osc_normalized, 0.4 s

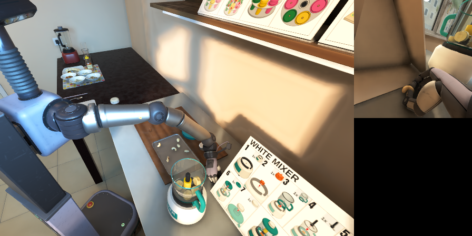R 292 -655 -1, -8 -56 -82, -100 1 9, 2, tips 15 27 89, 16 46 91, 5 37 59, -8 34 53. Base. Camera -191 -677 726, 70 35 -62, 44 -90 -1

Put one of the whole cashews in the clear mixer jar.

[0.046, 0.124, 0.286, 0.027, 0.000, 0.022, 1.00, -0.003, -0.007, 0.005, -0.002, 0.006, 0.003, 0.000, 0.000, -0.006, 0.000, 0.007, -0.013, 0.000, 0.000, 0.000]
